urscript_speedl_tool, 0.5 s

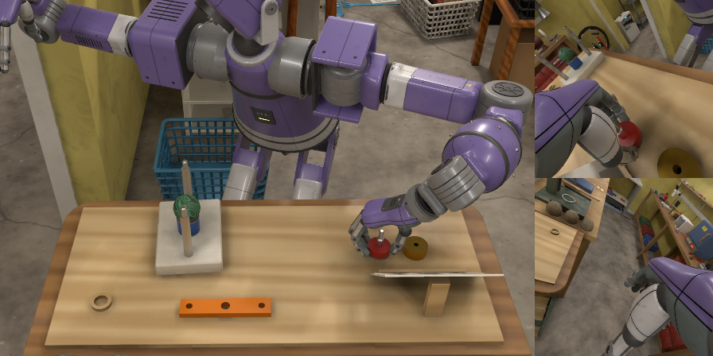R -480 673 1148, 0 100 0, -33 0 -94, 96, tips 15 -12 123, 21 106 124, 4 106 125, -13 107 122. L 207 899 849, 0 100 0, 93 0 -37, 34, tips 15 -23 124, 21 -73 125, 4 -72 125, -12 -66 122. Base. Camera 1827, 0 66 75, 100 0 0

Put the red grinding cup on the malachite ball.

speedl(in_tool([0.000, 0.000, 0.000, 0.00, 0.00, 0.00]), a=5) # right
rq_move(0) # right
set_thumb([0.000, 0.000, 0.000]) # right
set_index([0.000, 0.000, 0.000]) # right
set_middle([0.000, 0.000, 0.000]) # right
set_ring([0.000, 0.000, 0.000]) # right
speedl(in_tool([-0.048, -0.199, -0.110, 0.00, 0.00, -0.47]), a=5) # left
rq_move(203) # left
set_thumb([-0.001, -0.002, 0.000]) # left
set_index([0.000, -0.001, 0.002]) # left
set_middle([0.000, -0.001, 0.002]) # left
set_ring([0.000, 0.000, 0.000]) # left
set_base([0.000, 0.000, 0.000])
